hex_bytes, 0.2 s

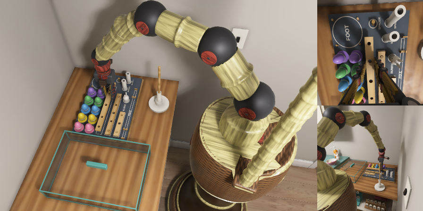R -251 1164 861, -1 100 0, 99 1 -17, 25. Base. Camera 1236, 1 83 56, 100 -1 0

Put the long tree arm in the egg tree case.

8057F983F800800800E3B800800800
